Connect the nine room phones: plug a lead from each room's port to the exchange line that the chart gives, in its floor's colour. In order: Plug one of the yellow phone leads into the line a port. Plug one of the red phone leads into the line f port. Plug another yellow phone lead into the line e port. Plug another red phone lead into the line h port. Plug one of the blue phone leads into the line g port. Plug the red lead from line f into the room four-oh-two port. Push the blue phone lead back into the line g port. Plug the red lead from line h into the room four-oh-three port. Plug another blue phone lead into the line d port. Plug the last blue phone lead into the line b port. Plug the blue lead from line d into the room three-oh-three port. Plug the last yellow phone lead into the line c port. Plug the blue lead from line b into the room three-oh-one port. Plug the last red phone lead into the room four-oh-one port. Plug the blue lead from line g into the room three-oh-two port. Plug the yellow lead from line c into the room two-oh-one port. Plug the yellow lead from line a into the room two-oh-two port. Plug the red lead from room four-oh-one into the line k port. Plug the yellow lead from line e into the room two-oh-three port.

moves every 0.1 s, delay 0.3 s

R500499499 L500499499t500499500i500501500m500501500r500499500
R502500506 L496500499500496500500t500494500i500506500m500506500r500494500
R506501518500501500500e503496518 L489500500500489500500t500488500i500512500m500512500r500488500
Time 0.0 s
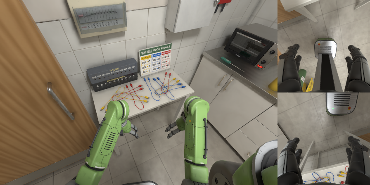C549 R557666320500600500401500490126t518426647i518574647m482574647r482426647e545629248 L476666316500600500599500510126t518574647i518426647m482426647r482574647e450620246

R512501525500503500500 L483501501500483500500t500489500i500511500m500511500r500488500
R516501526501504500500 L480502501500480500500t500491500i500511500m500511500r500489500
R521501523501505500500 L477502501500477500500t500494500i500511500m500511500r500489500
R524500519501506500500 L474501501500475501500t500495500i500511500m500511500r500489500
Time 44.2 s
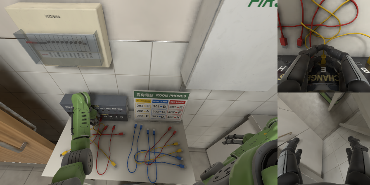C549 R631668296500600500428500570126t518426647i518574647m482574647r482426647e567629259 L419691350500600500400500506000t519504647i518495648m482488646r482512646e437636275

hold
L500499497
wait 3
Lt500472481i500542467m500540473r500460473
Lt500486490i500525483m500526486r500475486
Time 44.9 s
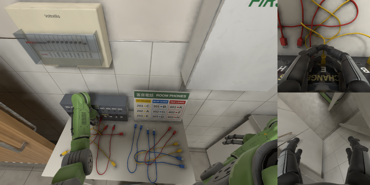C549 R631668296500600500428500570126t518426647i518574647m482574647r482426647e567629259 L419691350500600500400500506000t519504647i518495648m482488646r482512646e437636275

Lt500506498i500499496m500504498r500497498
Lt500514500i500487499m500494500r500506500
Lt500515501i500484500m500493500r500507500
L499500498t500510501i500487501m500493500r500506500
Lt500503501i500495501m500496501r500503501
Lt500499500m500496501
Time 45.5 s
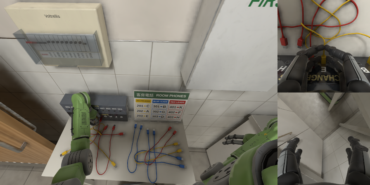C549 R631668296500600500428500570126t518426647i518574647m482574647r482426647e567629259 L419691350500600500400500506008t518513646i518490646m482485646r482515646e437636275

L500497499r500499500
L500489497
L502485490500502500500m500498501
L505487478500505500500m500501500
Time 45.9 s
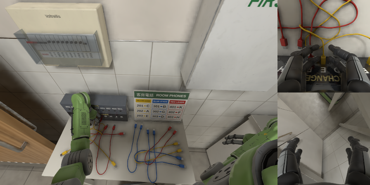C549 R631668296500600500428500570126t518426647i518574647m482574647r482426647e567629259 L419691350500600500400500506022t518519647i518481647m482481646r482520647e437636275

L512493470500512500500m500502500
L522497468500520500500
L528499476499523500500
L529500492499519500500
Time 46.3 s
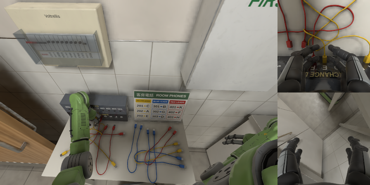C549 R631668296500600500428500570126t518426647i518574647m482574647r482426647e567629259 L421686343500600501401500511021t518518646i518481647m482480647r482519647e439638267

L525501505499513500500
L516502510499507500500
L507502508
L502501503
